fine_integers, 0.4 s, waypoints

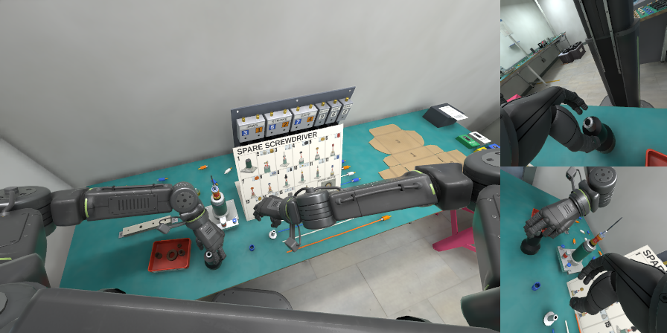R 343 -27 166, 0 0 -100, 50 87 0, 31, tips 13 18 105, 20 61 105, 5 61 105, -8 34 56, -18 33 50. L 254 138 104, -21 12 -97, 49 87 0, 48, tips 13 -9 104, 20 -69 105, 5 -69 105, -8 -34 55, -17 -33 50. Base. Head 4 52. Camera 128 6 701, 61 5 -79, 8 -100 0
34281,-2719,16560,8095,30347,-11,3090,1284,1762,10457,1975,6111,10508,536,6114,10530,-826,3395,5585,-1795,3283,5031,25367,13844,10427,-7401,-28080,-897,4777,1255,-894,10440,1979,-6914,10534,496,-6947,10546,-798,-3375,5504,-1733,-3271,5008,0,0,0,756,9077

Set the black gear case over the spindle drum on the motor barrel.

34298,-2725,16554,8095,30347,-13,3052,1296,1750,10458,1973,6117,10506,533,6142,10525,-827,3397,5588,-1776,3284,5043,25386,13812,7886,-7392,-28100,-907,4764,1267,-862,10442,1983,-6909,10536,501,-6985,10541,-801,-3371,5499,-1798,-3274,5029,1,-2,-1,766,9074
